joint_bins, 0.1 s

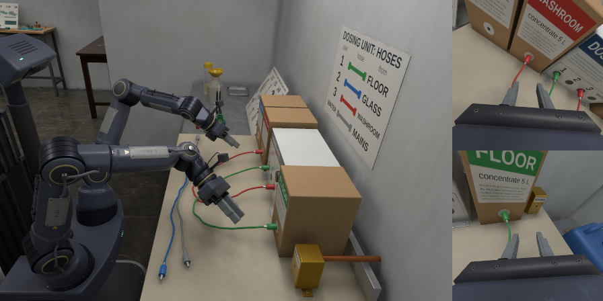R joints -36 26 -14 86 -72 62 60, 602 -195 951, 68 -50 -54, -33 -86 39, 37. L joints 27 23 55 86 -68 53 71, 612 217 951, 74 5 -67, 35 -88 33, 37. Torso joints 271. Base. Camera 528 -839 1537, 5 86 -50, 100 -3 4

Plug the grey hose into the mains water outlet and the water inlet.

125 127 127 130 129 136 138 85 125 123 123 131 125 137 138 86 128 128 128 128
